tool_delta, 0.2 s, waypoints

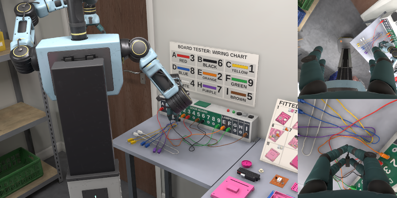R 89 842 1630, 0 100 -1, 25 1 97, 0, tips 19 -4 129, 19 5 130, -19 11 131, -19 -10 131. L -306 406 1702, 0 100 0, 99 0 11, 112, tips 19 66 131, 19 -66 131, -19 -66 131, -19 66 131. Base. Camera 936, -2 40 91, 100 5 0

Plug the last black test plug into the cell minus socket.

R536546499499500459501t499513492i500478485m500473484r500528483 L500500500500500500500 B500500500
